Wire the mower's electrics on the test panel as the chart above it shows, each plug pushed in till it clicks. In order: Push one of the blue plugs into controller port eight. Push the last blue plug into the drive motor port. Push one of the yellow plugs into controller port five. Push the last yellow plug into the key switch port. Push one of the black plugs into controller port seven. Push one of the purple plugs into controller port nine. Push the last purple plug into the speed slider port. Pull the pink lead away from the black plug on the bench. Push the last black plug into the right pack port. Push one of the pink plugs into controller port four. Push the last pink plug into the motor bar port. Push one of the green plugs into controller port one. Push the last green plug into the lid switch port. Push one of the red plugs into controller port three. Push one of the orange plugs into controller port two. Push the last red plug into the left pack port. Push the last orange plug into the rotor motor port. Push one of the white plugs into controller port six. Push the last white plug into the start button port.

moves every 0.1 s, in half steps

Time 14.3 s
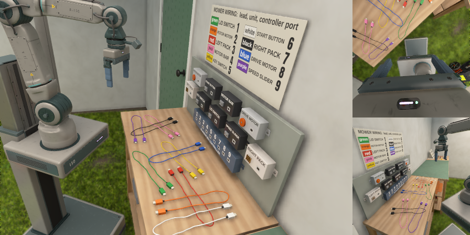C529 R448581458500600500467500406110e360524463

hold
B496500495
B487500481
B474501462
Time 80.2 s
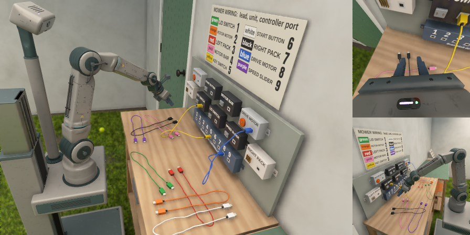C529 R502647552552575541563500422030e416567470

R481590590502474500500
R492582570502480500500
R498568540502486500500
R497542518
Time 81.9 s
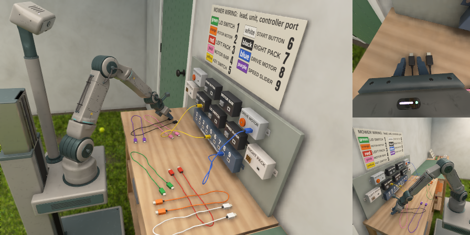C529 R504680573551574543565500424030e425581501

hold
hold
hold
hold
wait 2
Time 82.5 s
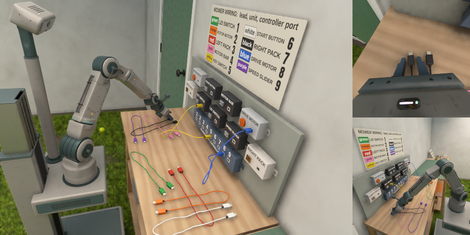C529 R504682572551574543565500424030e425582501

R500500498500500500470
hold
hold
hold
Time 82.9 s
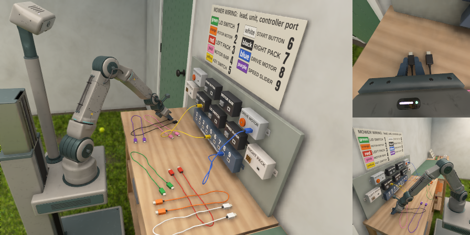C529 R504682572551574543565500424017e425581501

R494490499
R488470496
R474446484500502500500
R460424466500504500500
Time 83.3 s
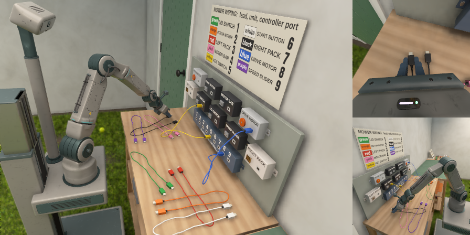C529 R501675570552574543564500423017e422578498

R450420442500506500500
R451430416500510500500
R462448396500514500500
R474462383500514500500
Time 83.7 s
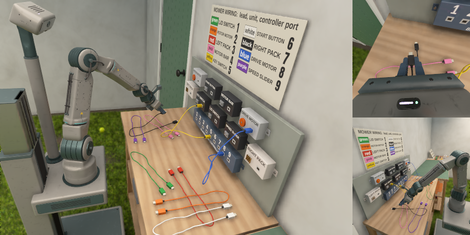C529 R491662552555574539558500419017e408569482

R486474381498514500500e473472403
R498482385498512502500e494478398
R508488388500512502500
R512494383500512502500
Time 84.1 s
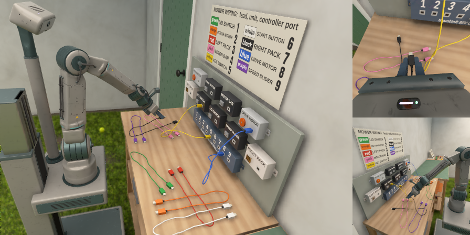C529 R491658529557574535551500414017e406564461

R522496376500514500500
R532496373500514500500
R538500376498514500500e510514400
R547504379498514500500e505516420
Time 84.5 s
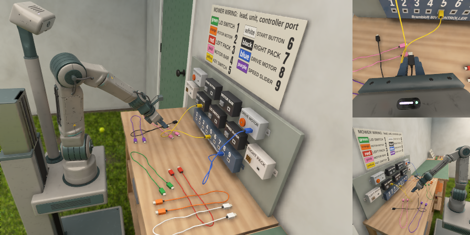C529 R498658503560574529543500410017e411566436

R557506383500514500500e505514438
R566508390500512500500e510512457
R577510396500512500500e522510471
R590512408500512498500e542514478
